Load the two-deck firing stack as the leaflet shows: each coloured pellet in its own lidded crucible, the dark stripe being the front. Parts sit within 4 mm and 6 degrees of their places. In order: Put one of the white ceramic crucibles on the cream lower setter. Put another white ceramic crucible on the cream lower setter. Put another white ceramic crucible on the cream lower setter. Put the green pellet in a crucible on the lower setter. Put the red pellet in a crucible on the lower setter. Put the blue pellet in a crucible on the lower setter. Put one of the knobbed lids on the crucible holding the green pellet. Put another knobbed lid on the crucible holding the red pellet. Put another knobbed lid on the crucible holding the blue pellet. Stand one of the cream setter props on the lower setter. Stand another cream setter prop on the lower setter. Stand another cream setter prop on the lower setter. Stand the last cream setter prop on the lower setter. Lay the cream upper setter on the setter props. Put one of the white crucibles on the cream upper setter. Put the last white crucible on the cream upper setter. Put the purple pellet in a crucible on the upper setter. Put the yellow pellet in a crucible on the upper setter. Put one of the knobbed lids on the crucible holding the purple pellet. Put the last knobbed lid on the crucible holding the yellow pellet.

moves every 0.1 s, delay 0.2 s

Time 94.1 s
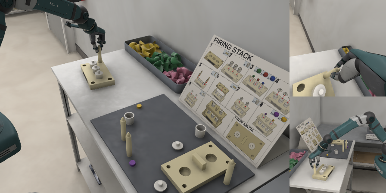C536 R444647552500600500553500585005t516532624i516560626m506545562e390558457

hold
R500501500t501506499i500495499
Rt500501500i500499500
Rt500498500i500502500
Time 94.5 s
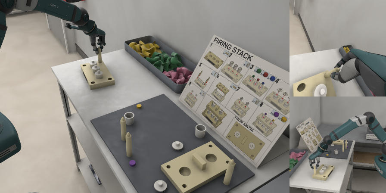C536 R444648553500600500553500585005t516532624i516560626m506545562e390559458

R501499499t500496500i500504500
R501488498t500489499i500512499m500500502
R502474495t500488499i500513499m500499507
R504462485500502500500t500493500i500509500m500499505
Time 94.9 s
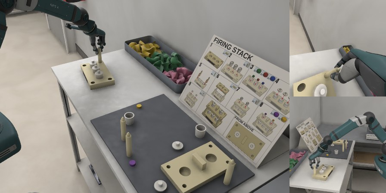C536 R444648552500600500553500585008t515530625i516562626m506545562e390559458

R508460473500504500500i499503500m500500506
R511465461500506500500m500500506
R513473454500507500500
R515482450499508500500m500500504
